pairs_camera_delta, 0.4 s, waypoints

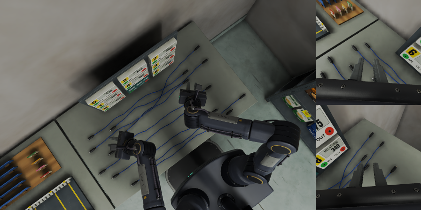R 155 -89 1110, 9 -61 79, 99 12 -3, 22. L -204 165 1084, -69 -2 72, 16 -98 12, 22. Base. Camera 1260, -2 -12 -99

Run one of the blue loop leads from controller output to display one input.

R: position x=+9 y=-40 z=+33 rotation rx=+0.2 ry=+3.1 rz=+24.8 | L: position x=-74 y=+14 z=+28 rotation rx=-0.5 ry=-3.5 rz=-25.4 | base forward=+0 left=+0 turn_left=+0.0
